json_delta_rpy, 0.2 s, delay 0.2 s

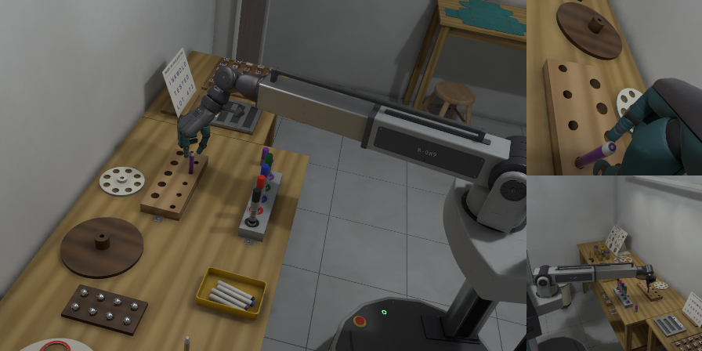R 828 -217 107, -1 -1 -100, 80 60 -1, 9, tips 15 29 122, 15 69 123, 6 36 86, -9 31 78, -18 32 70. Camera 711 992 1021, -6 -78 -62, -99 -3 13

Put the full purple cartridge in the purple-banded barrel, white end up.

{"arm": {"position": {"x": 0.2, "y": -0.3, "z": -0.5}, "grip": 0.08, "thumb": {"thumb_x": -0.1, "thumb_y": 3.8, "thumb_z": 0.0}, "index": {"index_x": 0.5, "index_y": -3.2, "index_z": 0.1}}}
